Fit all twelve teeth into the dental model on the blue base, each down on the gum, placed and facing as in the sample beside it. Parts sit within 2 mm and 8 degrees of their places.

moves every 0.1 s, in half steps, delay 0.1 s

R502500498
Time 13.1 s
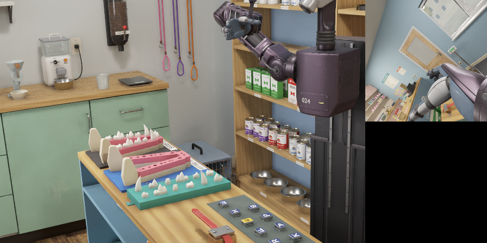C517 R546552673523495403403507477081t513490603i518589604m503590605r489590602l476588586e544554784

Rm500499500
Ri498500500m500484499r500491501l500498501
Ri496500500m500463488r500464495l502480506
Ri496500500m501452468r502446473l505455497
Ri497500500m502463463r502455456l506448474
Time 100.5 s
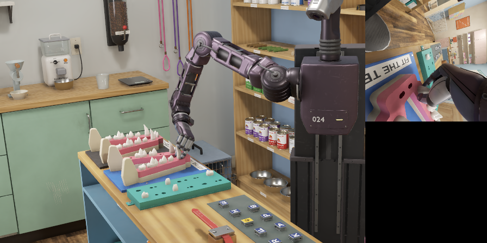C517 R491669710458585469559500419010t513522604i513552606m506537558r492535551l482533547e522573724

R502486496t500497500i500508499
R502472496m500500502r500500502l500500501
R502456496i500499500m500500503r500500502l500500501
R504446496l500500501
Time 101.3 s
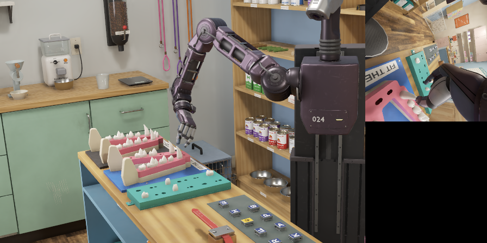C517 R495657706463589474557500418020t513517604i512561605m506537562r492534555l482533549e525561720

R584500394530522450500
R584524396528522450500
R566552419521518459500
R546574445512512471500
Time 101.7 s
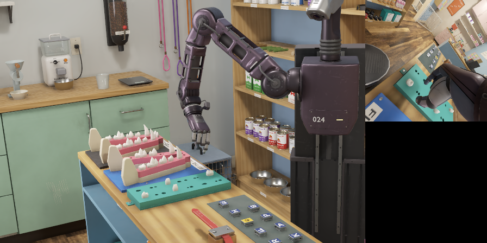C517 R509657689487599494546500411020t513517604i512561605m506537562r492534556l482533550e521551703

R522576474505506484500
R509566491
R502548498
R504532498
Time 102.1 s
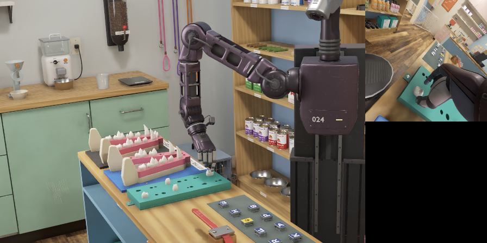C517 R516673683501600500541500409020t513517604i512561605m506537562r492534556l482533550e512562701

R502518498
hold
hold
hold
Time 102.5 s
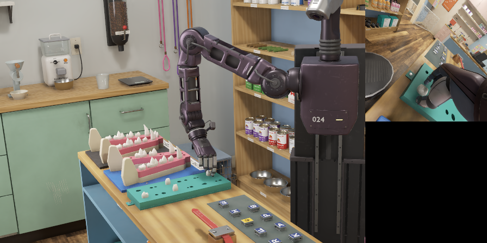C517 R516676683500600500541500409020t513517604i512561605m506537562r492534556l482533550e510566702

hold
Rt500505500i500495500
hold
Rt500505500i500495500
Rt500504500i501495500
Rt500504500i501495500
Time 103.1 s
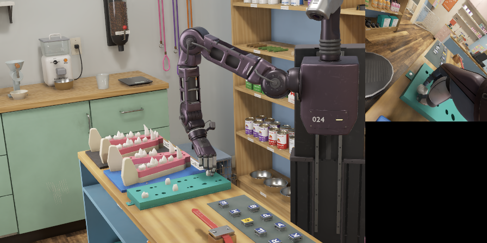C517 R516676683500600500541500409012t513522604i512556605m506537562r492534556l482533550e510566702

Rt500504500i501495500
Rt500502500i500497500
Rt500504499i500496499r500500499
R502494498m500500498r500500498l500500498
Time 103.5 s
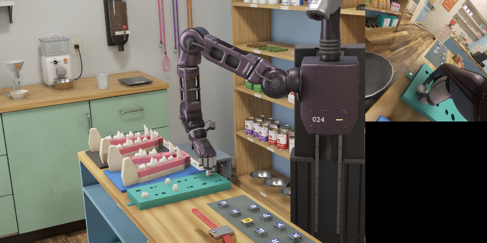C517 R516676683500600500541500409009t513524605i513553606m506537562r492534556l482533550e510566702

R502482498t500506498i501494498m500500497r500500497
R502466498l500500498
R502452498t500506499m500500497r500500498l500500498
R498436500500506500500r500501498
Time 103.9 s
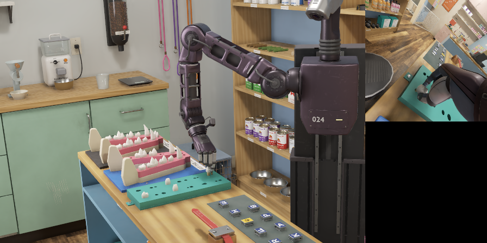C517 R516673683500600500541500409008t513524604i513553605m506537560r492533553l482533548e511563702

R492422501502514502500
R479428508504530502500
R465452513508548503500
R452476520510564501500
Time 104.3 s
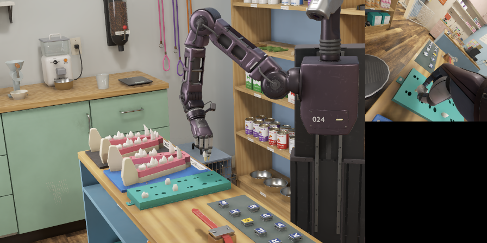C517 R513658684499600502528502404008t512524605i513553605m506537558r492534551l482533547e519551698

R444490524512574501500e510490501
R442494524510578499500
R442496524510578499500
R442496526510580497500
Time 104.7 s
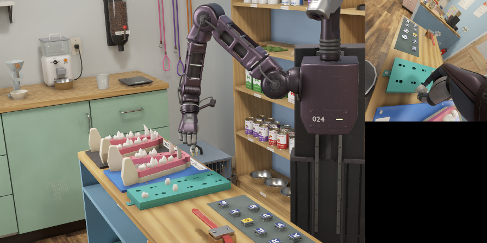C517 R502656689503600509479509403008t512524605i513553605m506537558r492534551l482533546e522547698

R442496526510580497500
R440496527508580497500
R442496526504578498500
R442498528504578498500
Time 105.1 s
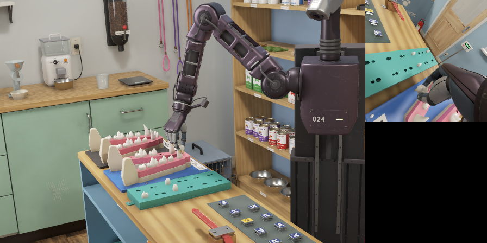C517 R492655694510599511437515424008t512524605i513553605m506537558r492534551l482533546e523547698

R442498528502580498500
R442498528502580500500
R442498526500578502500e480510478
R444500528500578502500t502506499i500495499
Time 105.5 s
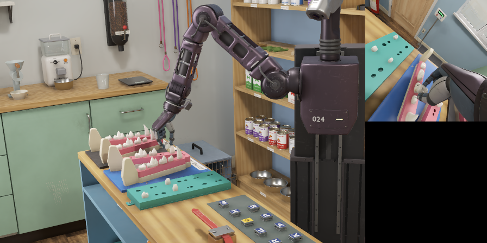C517 R479655700517598504405517475008t512524605i513553605m506537558r492534551l482533546e521548697

R444500528502578504500
R444500528502580506500
R444500528503580508500
R444502528503578508500
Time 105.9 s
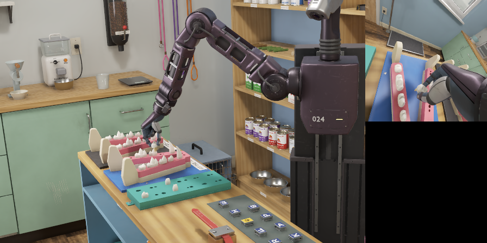C517 R467655706514599495405515528008t514525605i513553606m506537558r492534551l482533546e515551688

R446502528505578508500
R446504526507580509500t499505499
R446502524509578509500e465550461
R446508524510576507500e467556487
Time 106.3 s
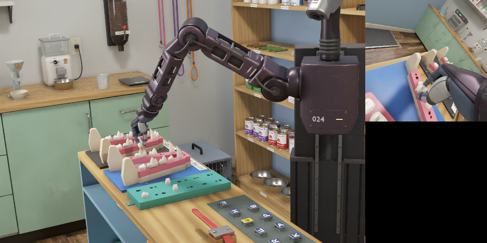C517 R456656711506600493433509573008t514525605i513553606m506537558r492534551l482533546e508558677

R450518524512572507500e466566503
R460526521510560505500e469568514
R473526514508544505500e475558516
R483518507504526502500
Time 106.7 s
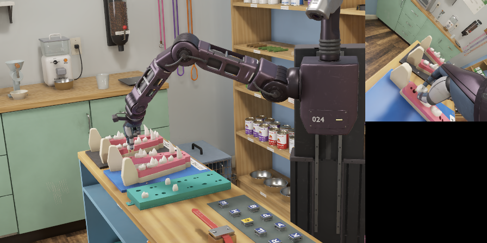C517 R447659715501600498468502595008t513525605i513553606m506537558r492534551l482533546e502569676

R496510502
R500504500
hold
R502500498
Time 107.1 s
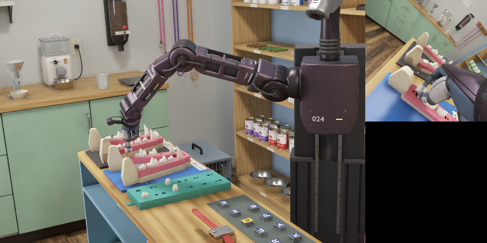C517 R444662716500600500479500598008t513525605i513553606m506537558r492534551l482533546e500574677

hold
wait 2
R504502500
R504508500
R504514500
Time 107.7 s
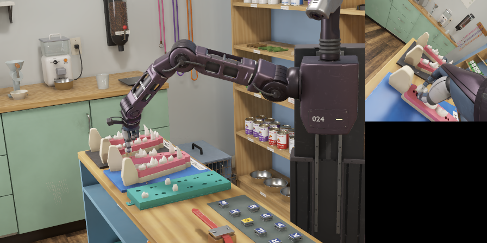C517 R444662716500600500479500598008t513525605i513553606m506537558r492534551l482533546e500575677

R502520500
R502524500
R502522498
R502514498
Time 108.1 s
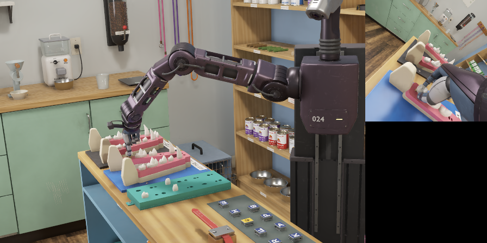C517 R444666717500600500479501598008t513525605i513553606m506537558r492534551l482533546e499577678

hold
hold
hold
Rt500504499i501495499
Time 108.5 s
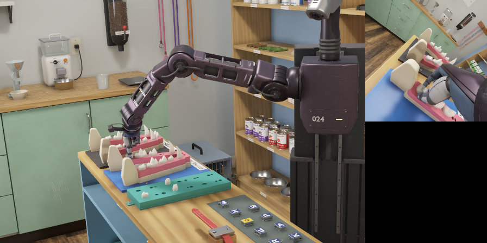C517 R444668717500600500479500598008t513525605i513553606m506537558r492534551l482533546e498579678

R502500498t500501500i500498500
Rt500499500i500501500
Rt500497500i500503500
Rt500495500i500505500
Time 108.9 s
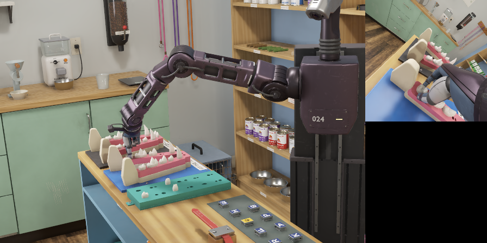C517 R444669717500600500479500598010t513523605i513554606m506537558r492534551l482533546e498579678

Rt500492499i500508499m500500502r500500502l500500501
R502486498t500495499i500506499m500499503r500499502
R502472496r500499502
R508454481502498500500i500501500m499500503r500500502l500500501
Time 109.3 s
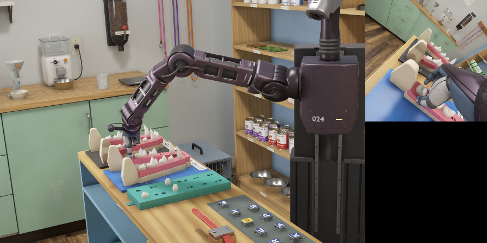C517 R444668717500600500479500598019t513517604i513561605m506537559r492534553l482533547e499578678

R511446461502496498500r500500502l500500501
R520446425502494494500l500500501
R526456396501492492500m500500501l500500501e521456439
R530472370503490490500i500499500l500500501
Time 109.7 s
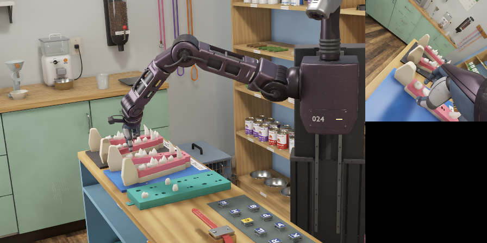C517 R446659710501600501477500597020t513517604i513562605m505537562r492534555l482533548e502570673

R533486360503490490500l500500502e519478435
R535494356503488488500e516484447
R535498356503488488500e511492461
R535502354503488488500e507504464
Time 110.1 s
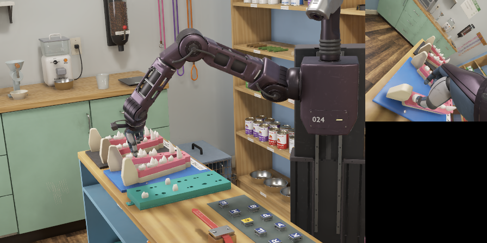C517 R453655680509600503469499595020t513517604i513561605m505536562r492534555l482533550e506564659

R535508356503490490500e498516476
R533514362501490490500e494528471
R529524378501490492500e493538461
R523548407500492494500e487554463
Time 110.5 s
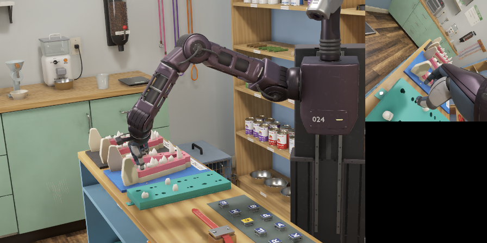C517 R460657653515599507462499592019t513517604i513561605m505536562r492534555l482533550e507566652

R517570439500496496500e482566471
R508576473
R503566492
R502548500
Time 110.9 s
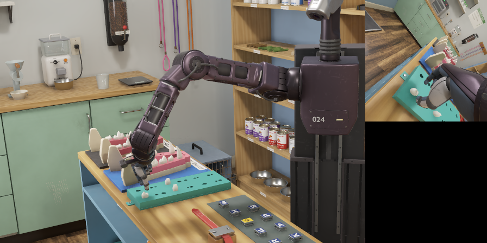C517 R463670641517598508459499591019t513517604i513561605m505536562r492534555l482533550e504577645

R502532502
R502516502
R502506500
hold
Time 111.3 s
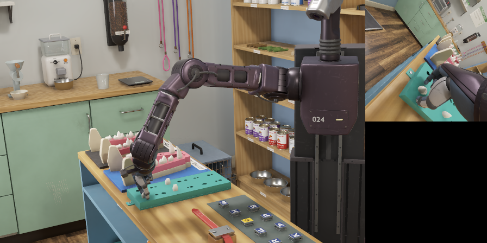C517 R463676641517598508459500591019t513517604i513561605m505536562r492534555l482533550e503583644

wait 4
R504498502
hold
hold
R502498502
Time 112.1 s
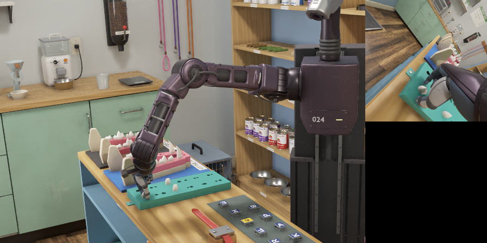C517 R463676642517598508459500591019t513517604i513561605m505536562r492534555l482533550e503583644

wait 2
Rt500504500i500496500
hold
Ri500496500
Rt500503500i500496500
Rt500503500i500496500
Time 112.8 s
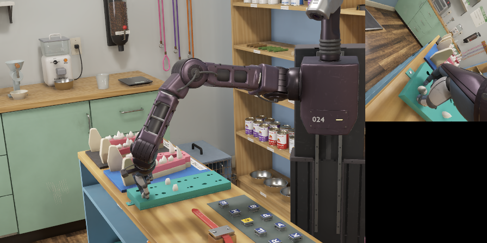C517 R463676642517598508459500591015t513520604i513558605m505536562r492534555l482533550e503583644

Ri500496500
Rt500503500i500496500
Rt500503500i500496500
Rt500503500i500495500
